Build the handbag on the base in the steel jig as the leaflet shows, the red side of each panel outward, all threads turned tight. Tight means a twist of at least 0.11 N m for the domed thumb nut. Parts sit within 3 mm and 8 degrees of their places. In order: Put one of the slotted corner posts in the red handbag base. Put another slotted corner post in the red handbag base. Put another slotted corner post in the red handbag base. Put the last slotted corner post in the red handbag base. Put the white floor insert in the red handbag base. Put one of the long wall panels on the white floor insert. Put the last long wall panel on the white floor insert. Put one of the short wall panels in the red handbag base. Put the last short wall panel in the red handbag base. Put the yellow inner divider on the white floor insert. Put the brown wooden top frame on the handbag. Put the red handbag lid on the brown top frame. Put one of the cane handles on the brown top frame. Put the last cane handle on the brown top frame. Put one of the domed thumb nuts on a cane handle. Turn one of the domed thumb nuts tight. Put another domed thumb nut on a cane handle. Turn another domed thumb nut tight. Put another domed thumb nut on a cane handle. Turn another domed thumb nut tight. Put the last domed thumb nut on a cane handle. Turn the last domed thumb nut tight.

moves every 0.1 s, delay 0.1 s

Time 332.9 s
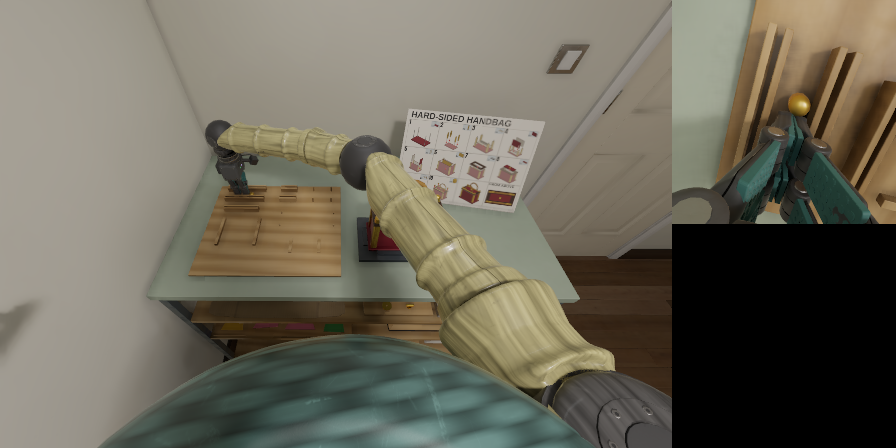C551 R417676429499600500501500400000e519598369 E490551

R515500500
R516500500
R516500499
R516500500
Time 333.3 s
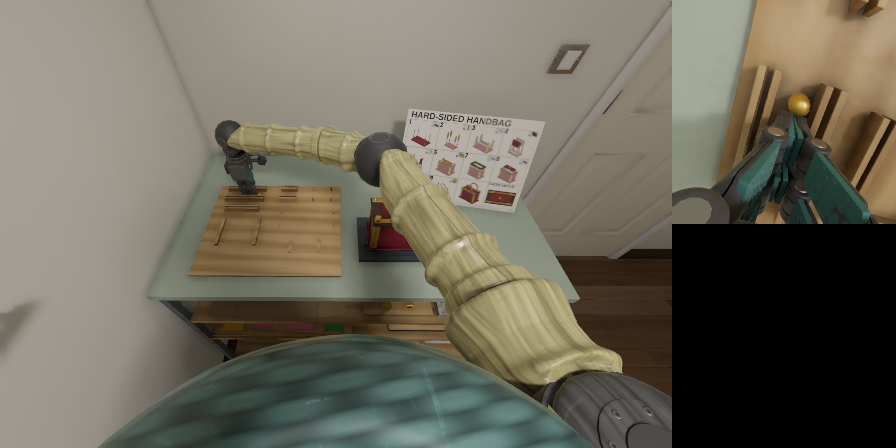C551 R424676429499600500501500400000e528597371 E490551

R515499500
R515499500
R515500500
R515499500
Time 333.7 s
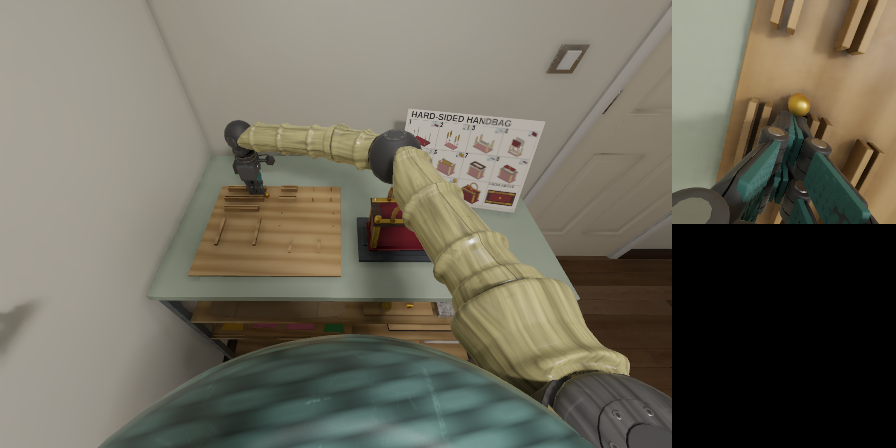C551 R430676429499600500501500400000e535597372 E490551

R511494500
R507489500e509497502
R506484500e509495502
R507482498500500500534
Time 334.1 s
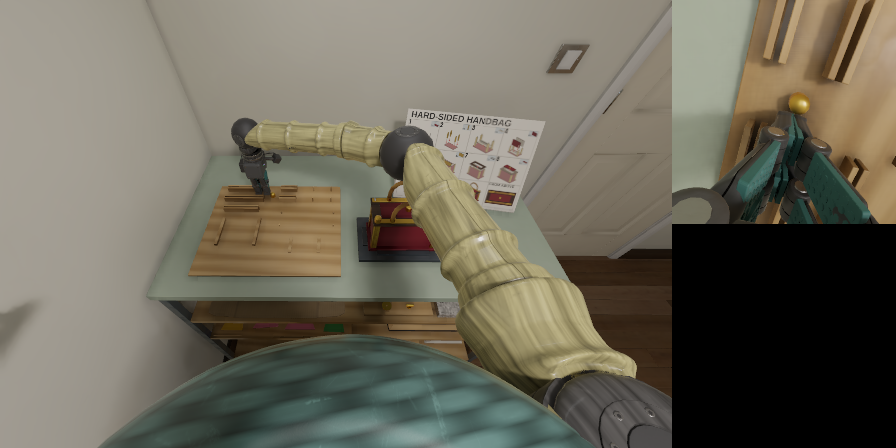C551 R435673429499600500501500400000e541595373 E490551

R509483498
R511489498499500499500
R509493499
R505497500
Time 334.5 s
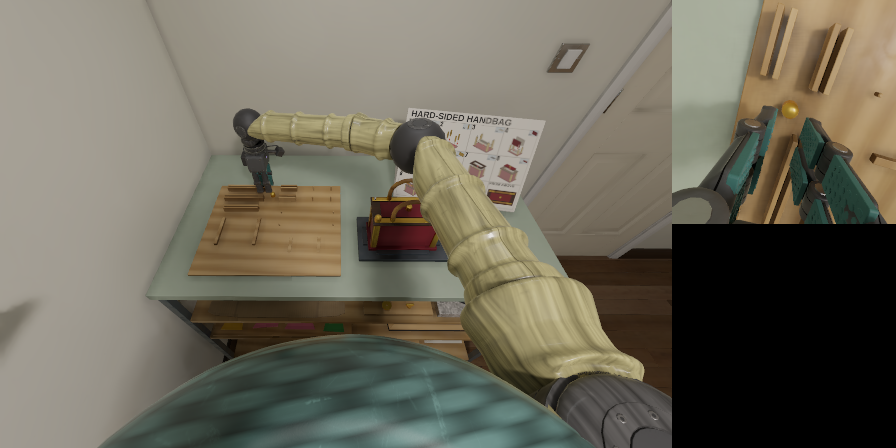C551 R439666428499600500501500400032e546591375 E490551

R502499499500500500500
hold
R500499500
hold
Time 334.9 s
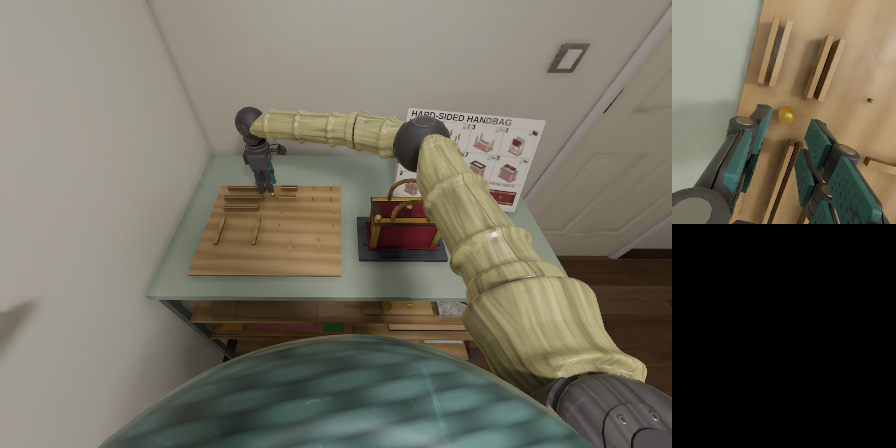C551 R441665428499600500501500400034e548591375 E490551

R500501500500500500494
R503505499
R506510500
R507515500
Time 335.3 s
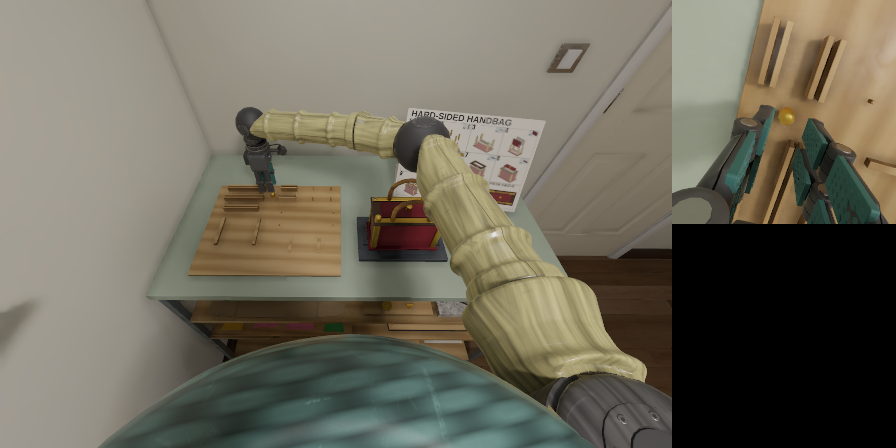C551 R442666428499600500501500400028e548591375 E490551

R505518500500501500500
R503516500
R501513500
R500507499
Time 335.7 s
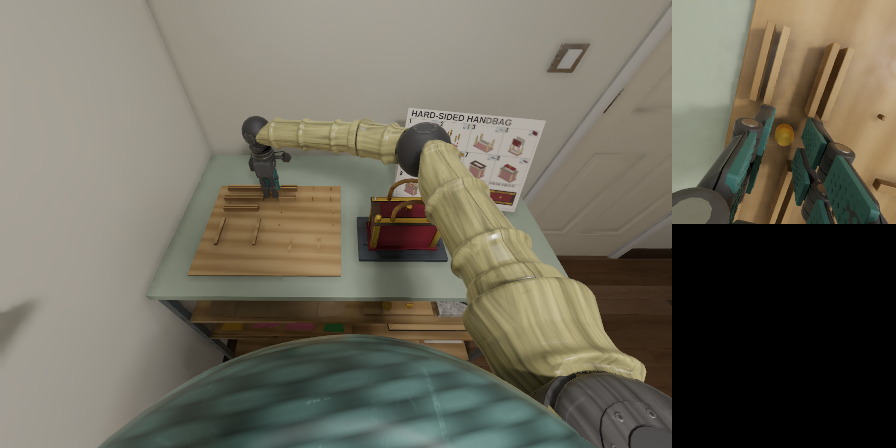C551 R444673428499600500500500400028e549594374 E490551

hold
hold
R500500500500500500472
hold
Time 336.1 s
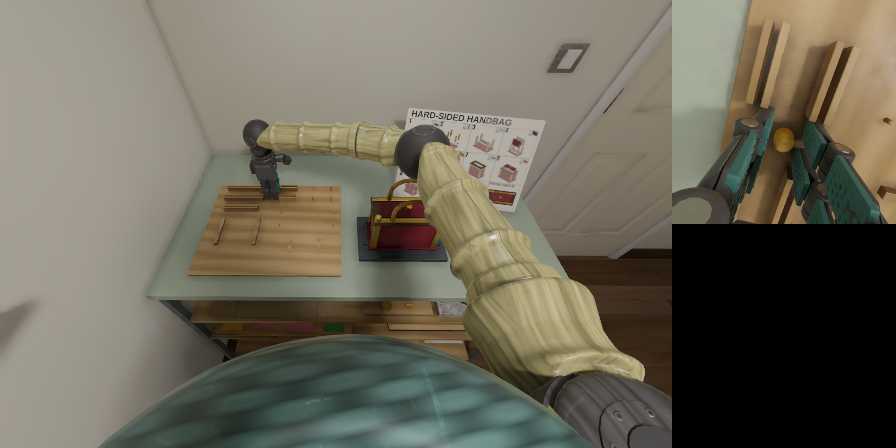C551 R444675428499600500500500400028e549595374 E490551

hold
hold
hold
hold
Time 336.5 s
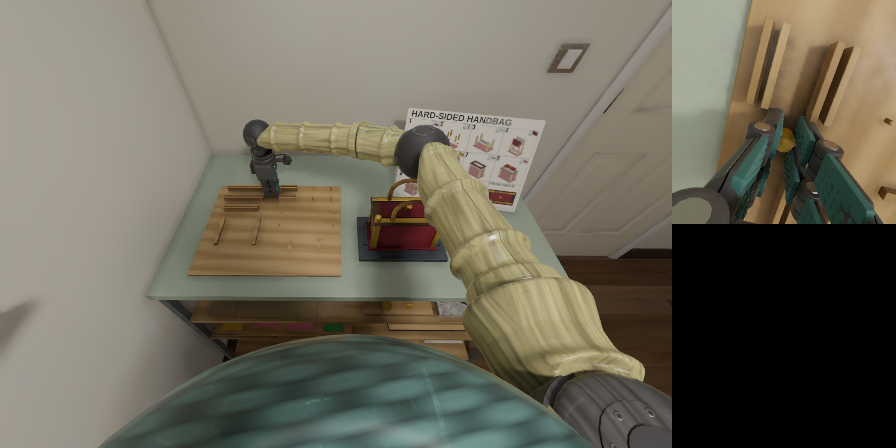C551 R444675428499600500500500400013e549595374 E490551

R500489500
R502477499500498500500
R513466494500489500500
R527462488500478500500e537481502
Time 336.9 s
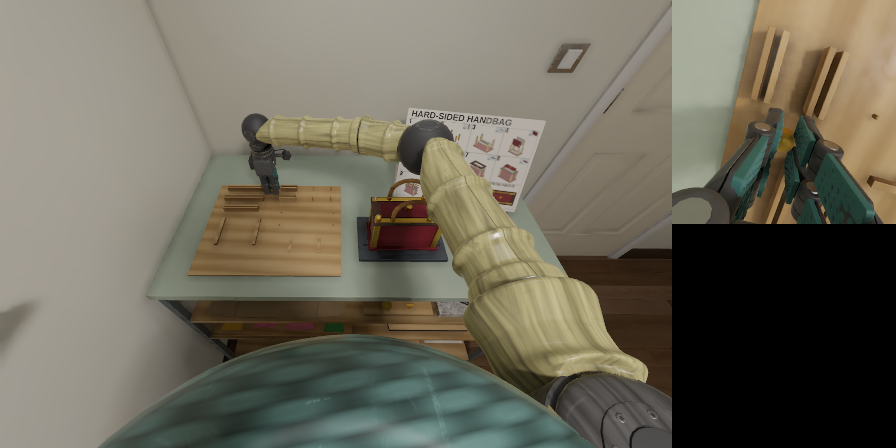C551 R445669427499600500504500400013e550592375 E490551

R541465483500468501500e552482500
R550473479499460500500e560485496
R553477477499457499500
R553478476499456499500
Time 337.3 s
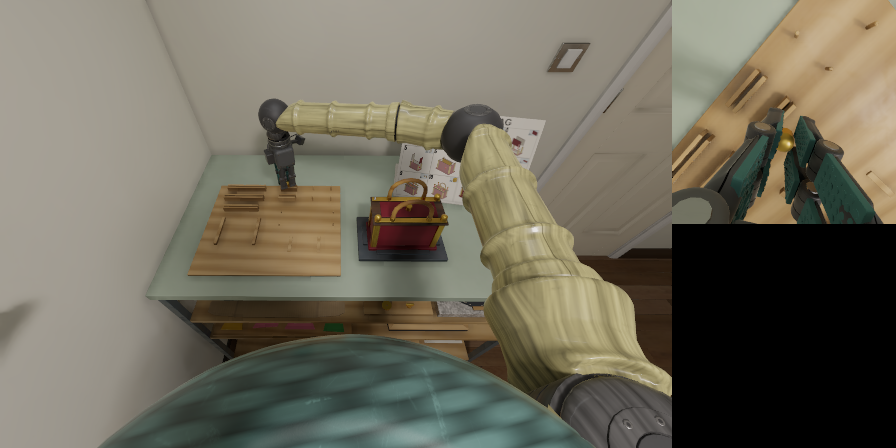C551 R463655419498600502553502415013e571584374 E490551

R553477476499456499500
R554477476499456499500e556489484
R554477476499456499500e556491481
R554478476499456499500
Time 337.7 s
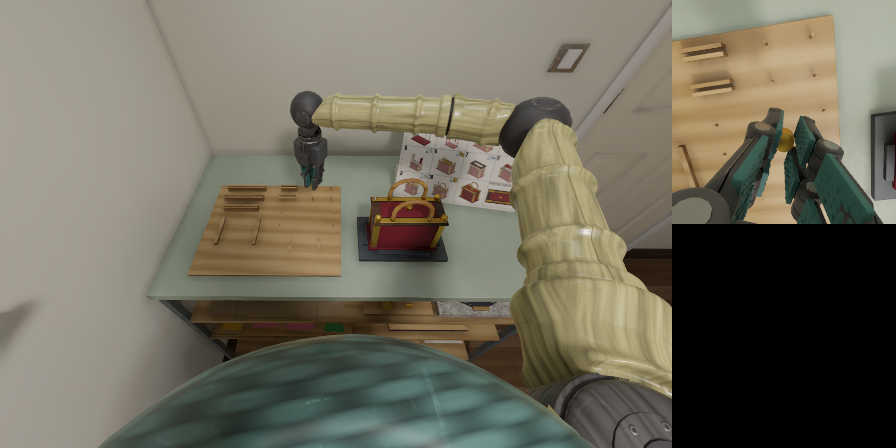C551 R487645409498600502594502466013e597578369 E490551

R553478477499457499500
R551478477499458499500e549490474
R549479478499460499500e546494473
R546481480499462499500e544496472
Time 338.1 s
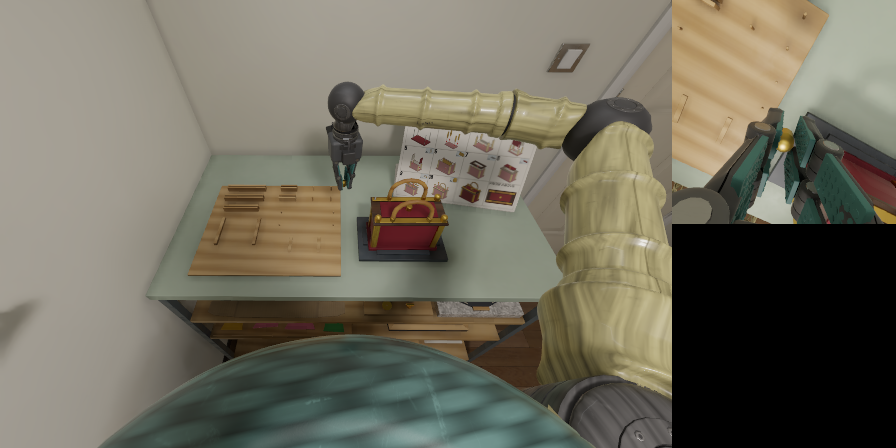C551 R510635399498600502596501529013e621572359 E490551

R540484483499467499500
R534491484500472499500
R525501488500478500500
R517510492499485500500
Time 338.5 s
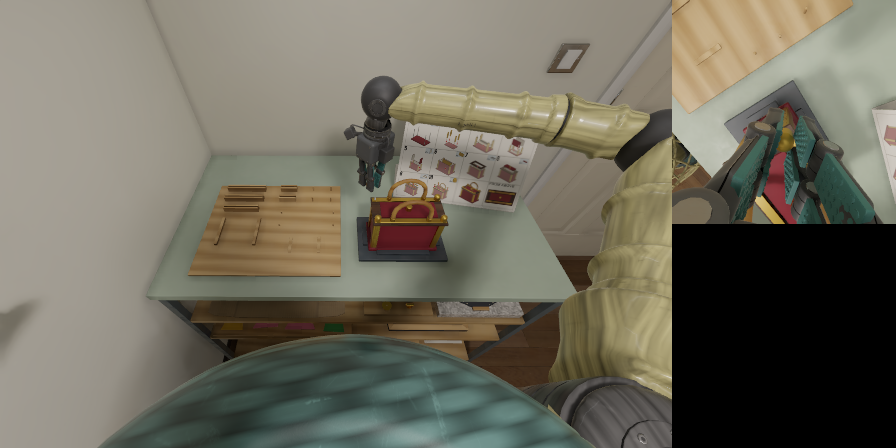C551 R526630392498600502572500570013e637571347 E490551

R509513496499492499500
R503512499500497499500
R500509499
R500506499
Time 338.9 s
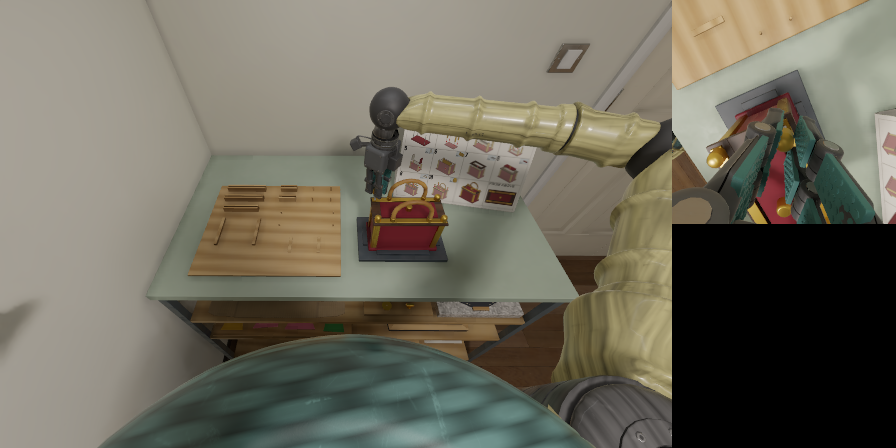C551 R530636390499600501564500577013e641573344 E490551

R500504500
R500503500
hold
hold
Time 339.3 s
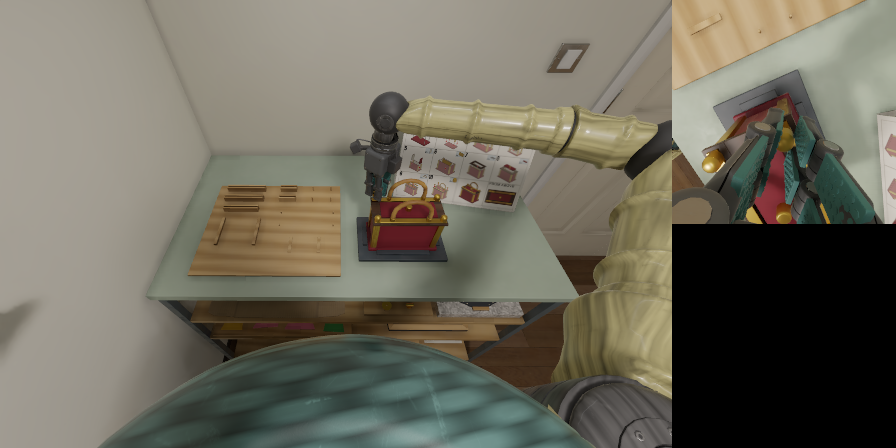C551 R530638390499600501564500577013e641574344 E490551

hold
R500500500
hold
R500502500
R499503500
R499504500
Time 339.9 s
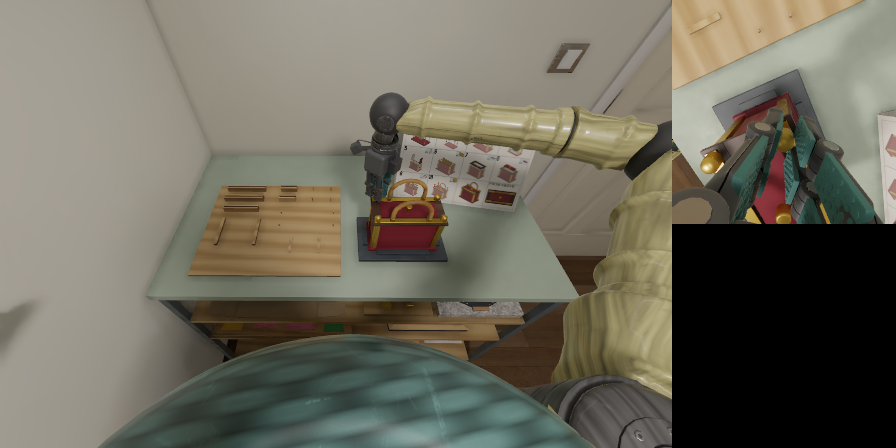C551 R530638390499600501564500577013e641574344 E490551

R500503500
R500503499
R500503499
R499503500
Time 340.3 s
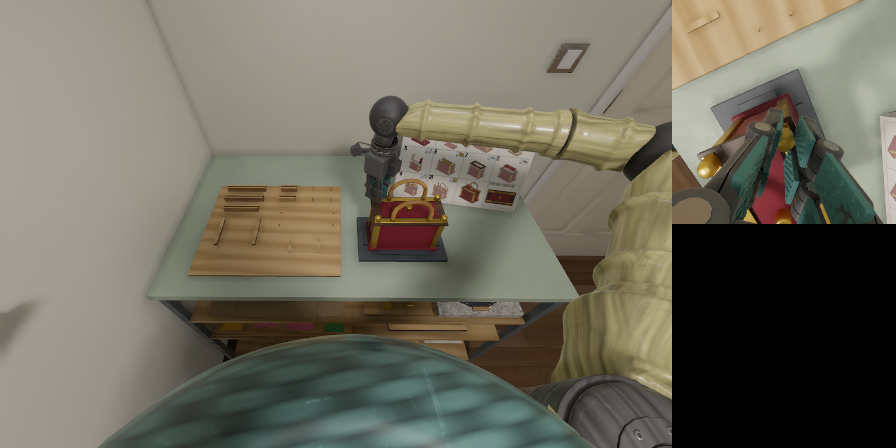C551 R530640390499600501564500577013e641574344 E490551

R499503500e501506500
Re501504499
hold
hold
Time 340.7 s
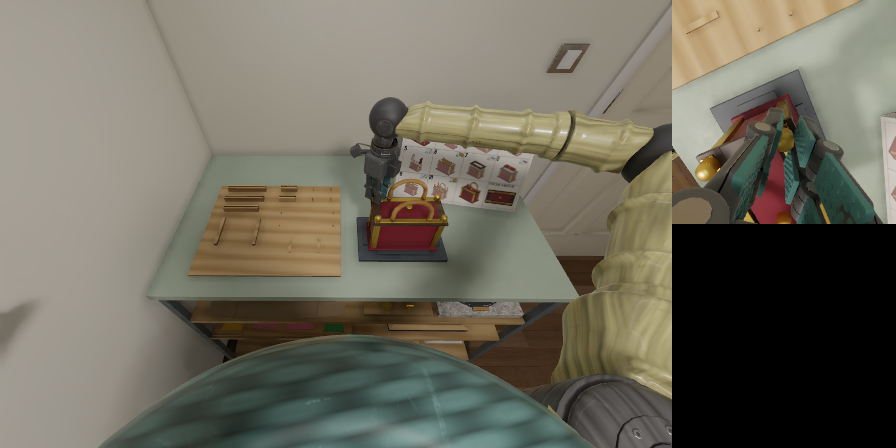C551 R530640390499600501564500577013e641574344 E490551

hold
R500502500499521500500
R500502500499542500500
R500502500500549500500e500502500
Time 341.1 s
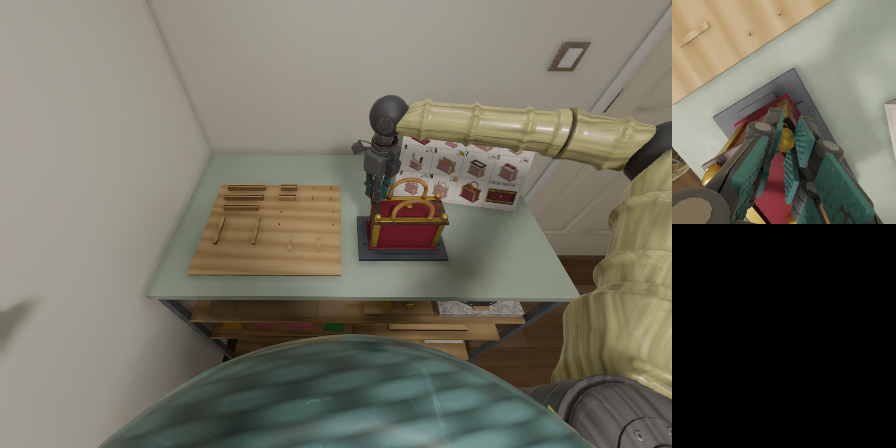C551 R530639390499600501579501561013e641574344 E490551

R500502500500550500500
R500502500499550500500
R500502500499550500500
R500502500500550500500e500504500
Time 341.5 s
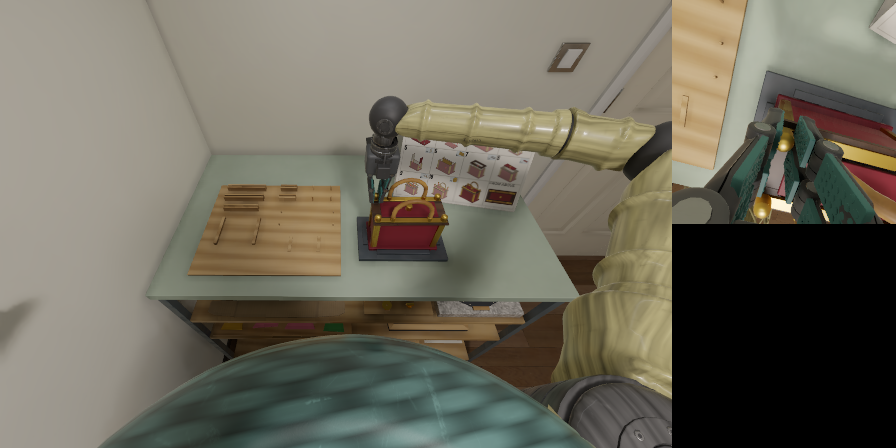C551 R530640390499600501600501491013e641574344 E490551

R500502500500551500500
R500502500499551500500
R500502500499550500500
R500502500500550500500e500505500
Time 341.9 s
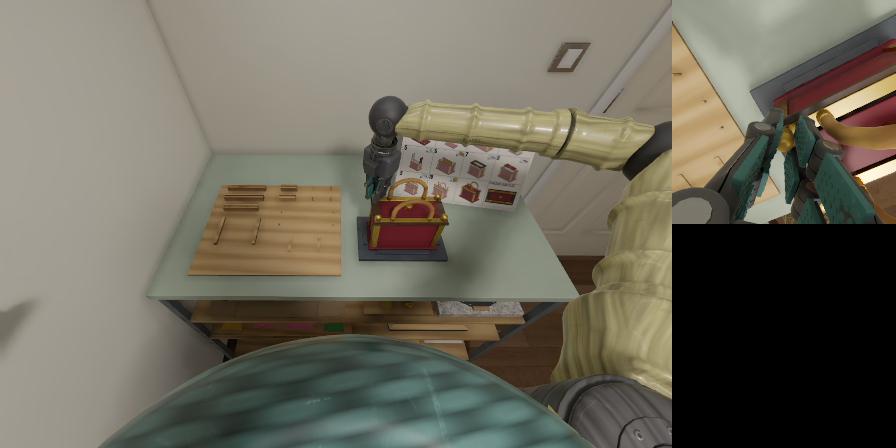C551 R530640390499600500566501425013e641574344 E490551

R500502500500551500500
R500502500500551500500
R500502500500550500500e500503500
R500502500499550500500
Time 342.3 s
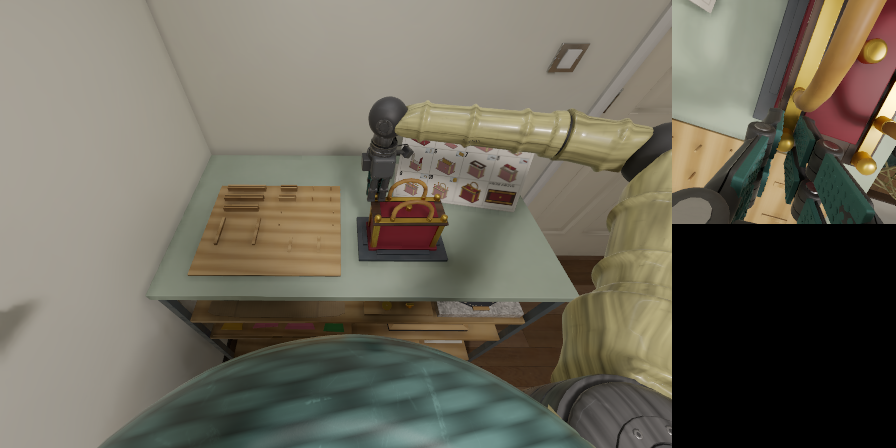C551 R530640390499600501496501400013e641575344 E490551

R500502500499551500500
R500502500500550500500e500502500
R500502500500550500500
R500502500500551500500
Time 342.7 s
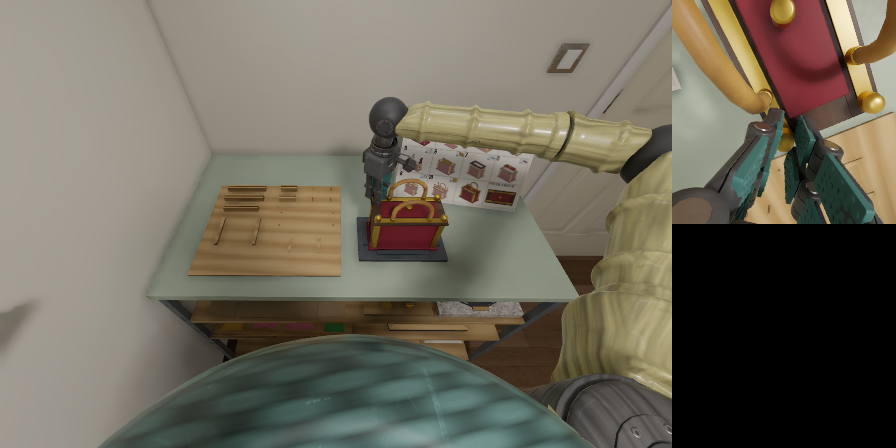C551 R530641390499600501428499430013e641576344 E490551

R500502500500550500500e500502500
R500502500499550500500
R500502500499550500500
R500502500500550500500e500503500
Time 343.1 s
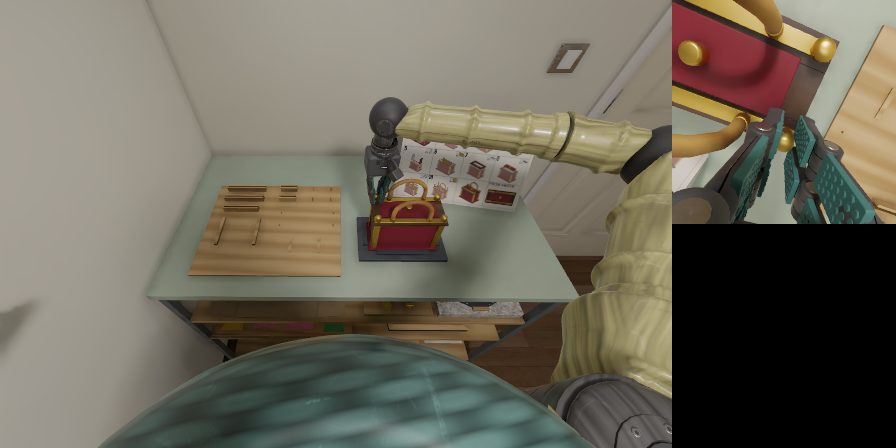C551 R530641390499600500400499499013e641576344 E490551

R500502500500550500500
R500502500499551500500
R500502500499551500500e499502501
R500502500500550500500
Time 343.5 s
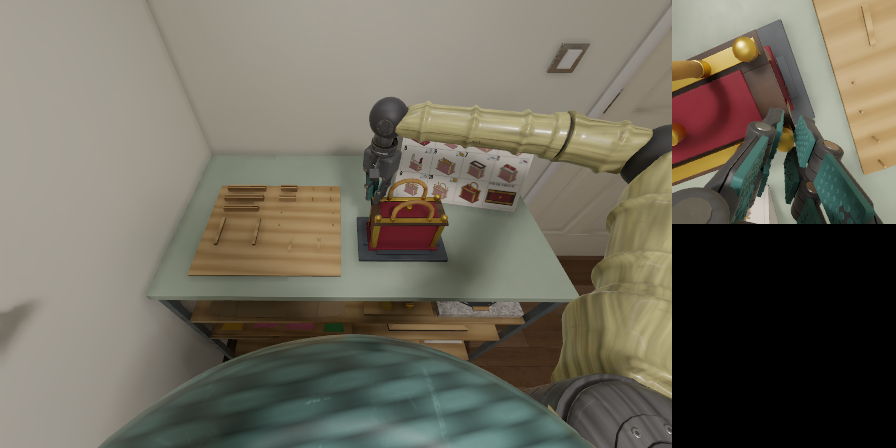C551 R530641390498600500427499568013e641576344 E490551

R500502500500550500500
R500502500499550500500e500504501
R500502500499546500510
R500502500500527500505
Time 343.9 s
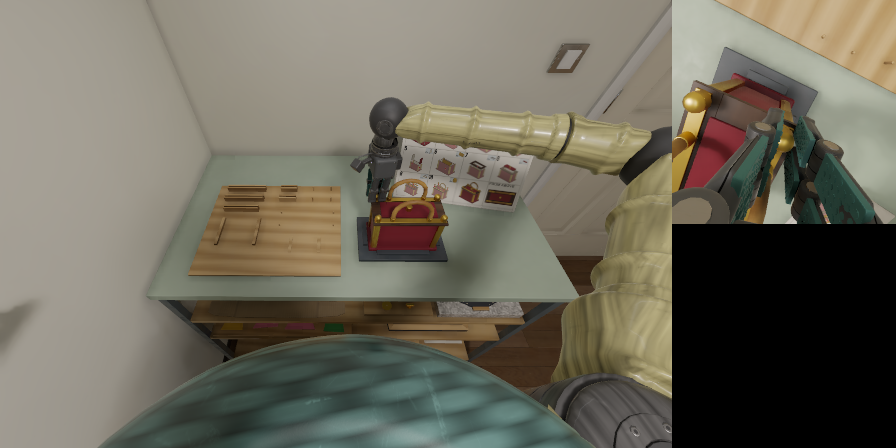C551 R530640390498600501493499600013e642577344 E490551

R499502500500509500500
R499500499
hold
hold
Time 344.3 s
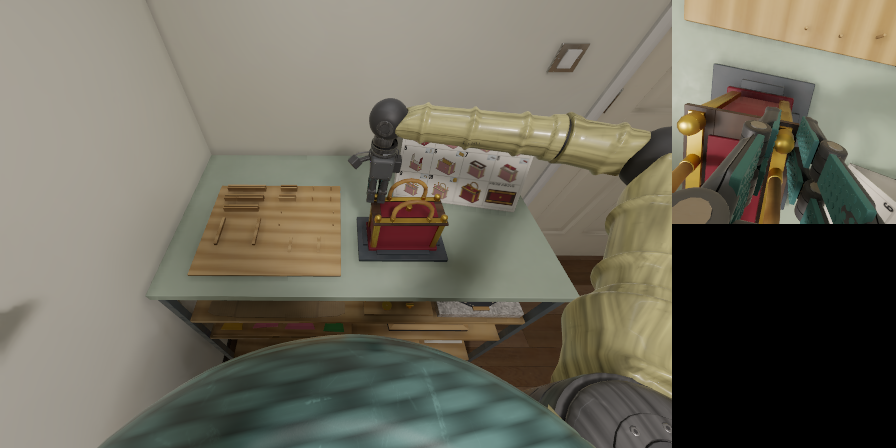C551 R530641390498600501509500600018e642577344 E490551

R499499500
R498494500500501500500
R497489500500498500500
R497491500500480500500
R499497500500460500500e499501501
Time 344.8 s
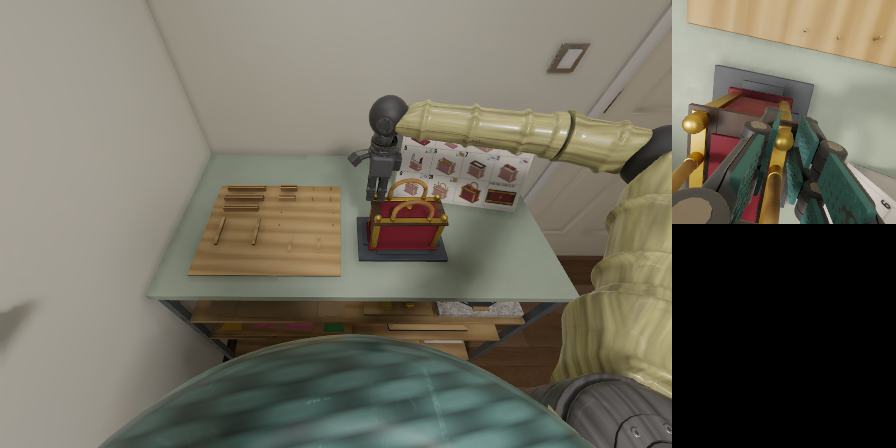C551 R530639390498600501508500600018e641576344 E490551

R500500500500451500500
R500501499501450500500
R499500499501449500500e500500500
R499500500500449500500
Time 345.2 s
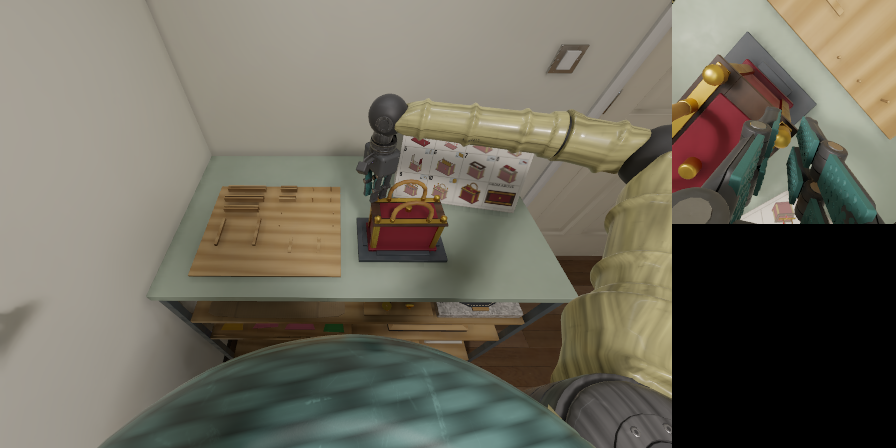C551 R529639390498600500443499582018e641576344 E490551

R500500500500449500500e500501500
R500500501501450500500
R499500500501450500500e500500500
R499499500500449500500
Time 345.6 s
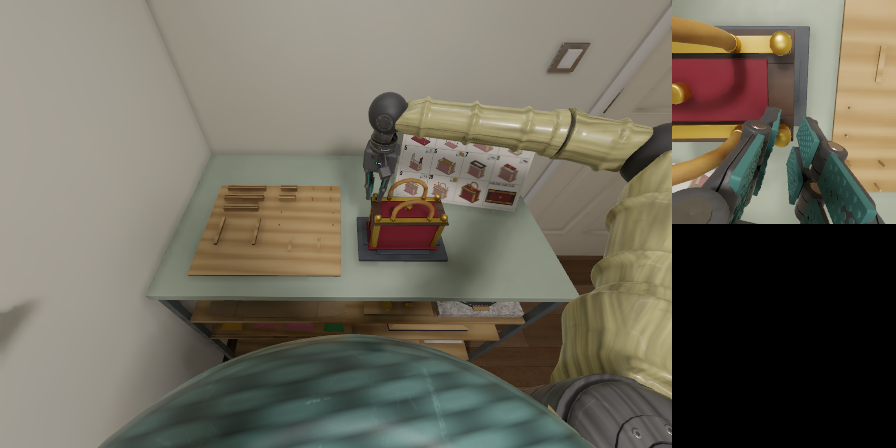C551 R530638390499600500402499519018e641575344 E490551

R499499500500449500500e501502500
R499500500501449500500
R499501499501449500500
R499501499500450500500e500501500
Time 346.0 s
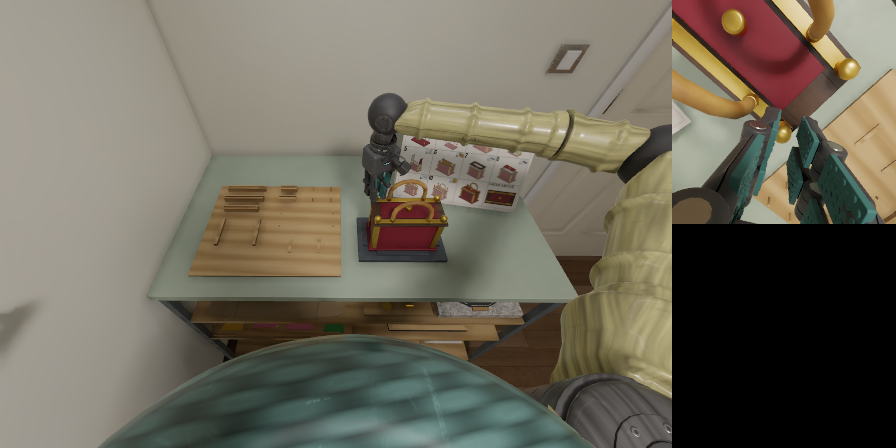C551 R529639390499600500417499444018e641576344 E490551

R499500500500450500500
R499500501500449500500
R499499500500449500500e501502500
R500499499500450500500
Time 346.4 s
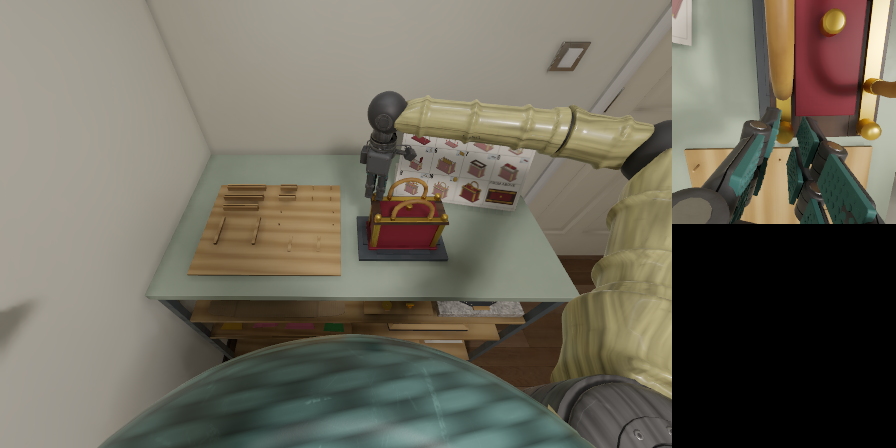C551 R529638390499600500480500402018e640574344 E490551

R500500500500450501500
R500501500501449500500e501502499
R500500500501449500500
R499499500500449500500
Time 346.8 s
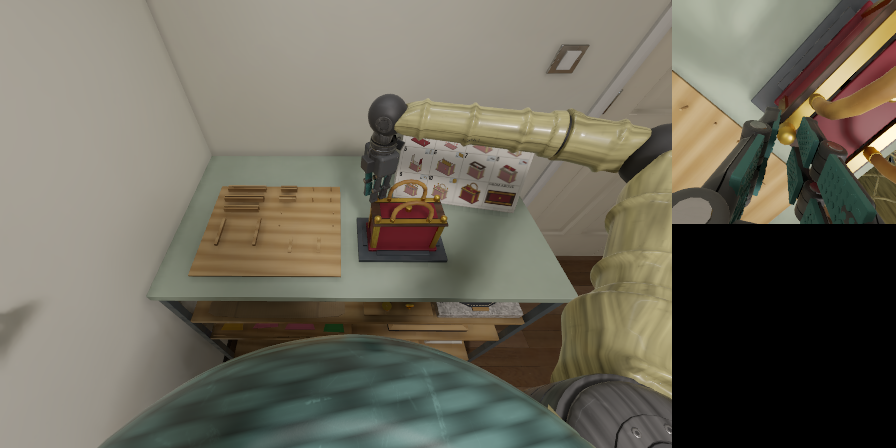C551 R529638390499600501554501416018e641576344 E490551

R499499500500449500500
R499500499500450500500
R499500500501450500500e500504500
R499500500501449500500
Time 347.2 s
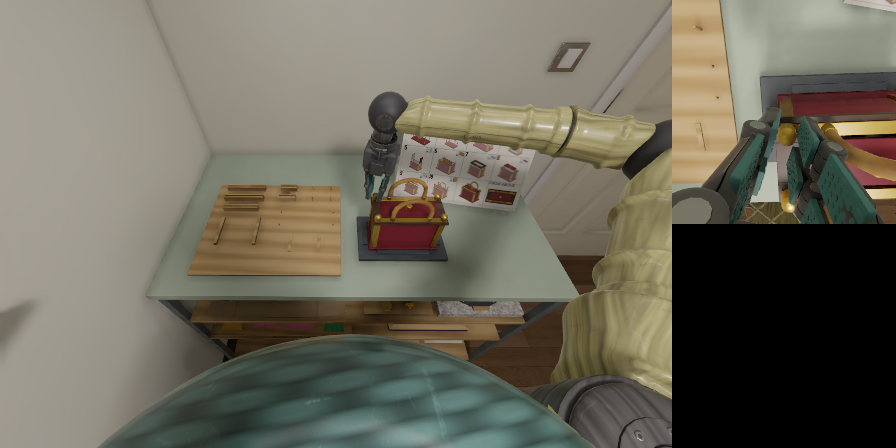C551 R529638390499600500597501478019e641574344 E490551

R500500500500449500500e500502500
R500500500500450500500
R499500500501450500500e500502500
R499501500501453500500
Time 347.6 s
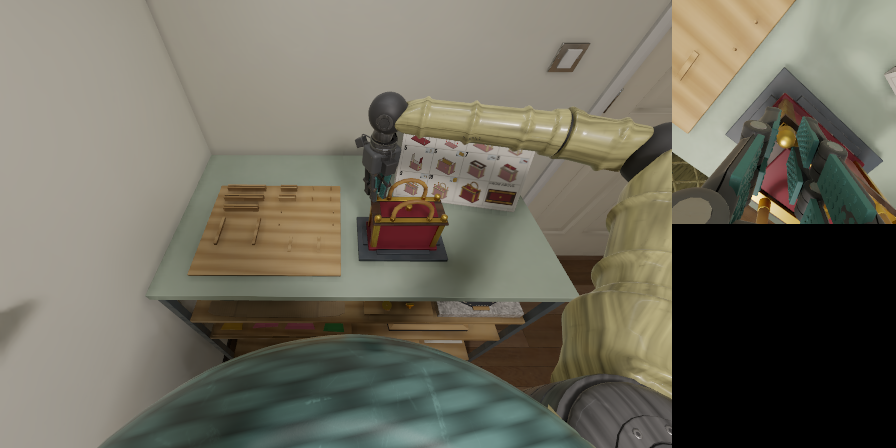C551 R529638390498600500585501552018e641575344 E490551

R501505500500470500500
R502507500500488500500
R501505499500499500500
R500501499500508500481
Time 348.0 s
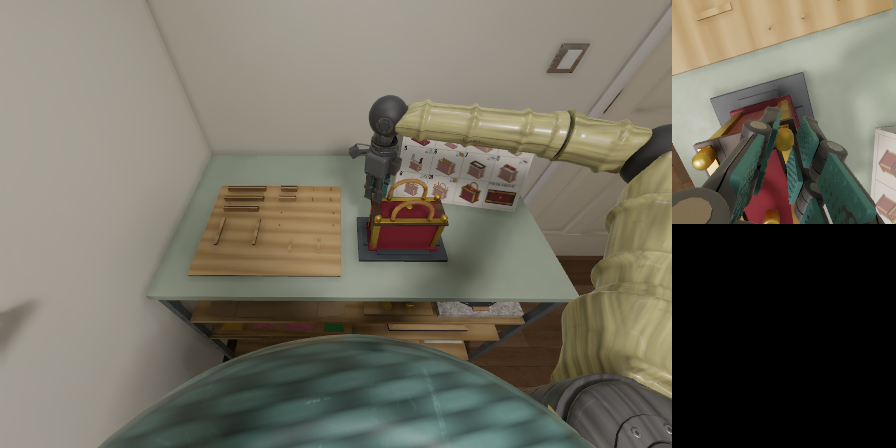C551 R530640390499600500552501585018e641576344 E490551

R500500500500526500500e500503500
R500500500500543500500
R500500500500550500500
R500500500500551500500e500501500
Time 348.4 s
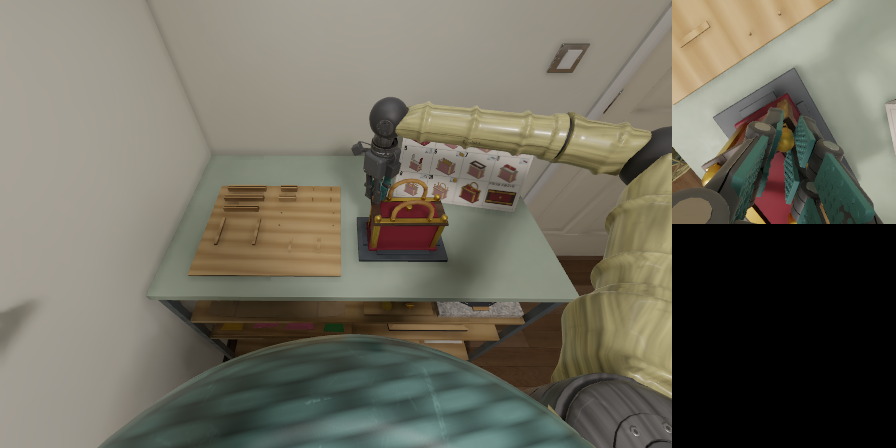C551 R530641390498600501580501561013e642577344 E490551

R499500500500551500500
R500500500499551500500
R500500500499551500500e499502501
R500500500500550500500
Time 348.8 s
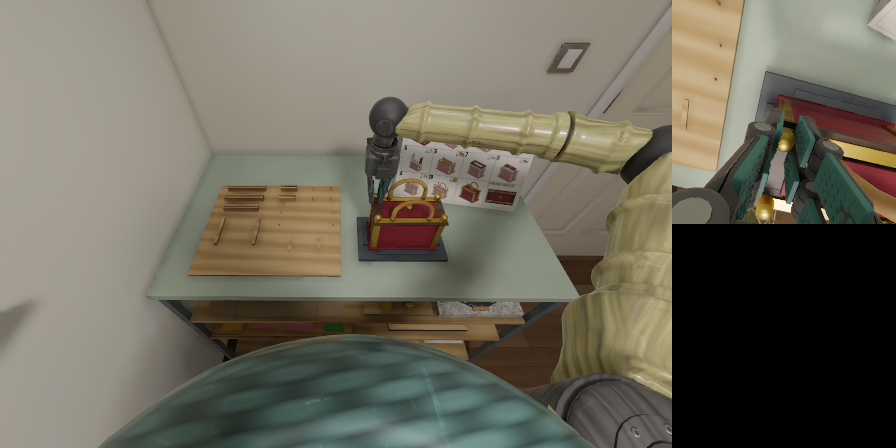C551 R530640390499600501599502487013e641576344 E490551

R500500500500550500500
R500500500499551500500e500502501
R500500500499551500500
R500500500499550500500
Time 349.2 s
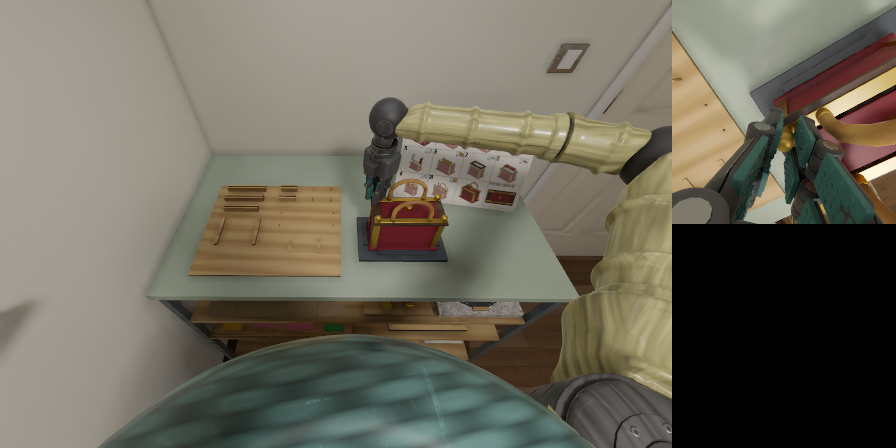C551 R530641390499600501562501421013e642577344 E490551

R500500500500550500500e499501501
R500500500500551500500
R500500500499551500500
R500500500499551500500e499501501
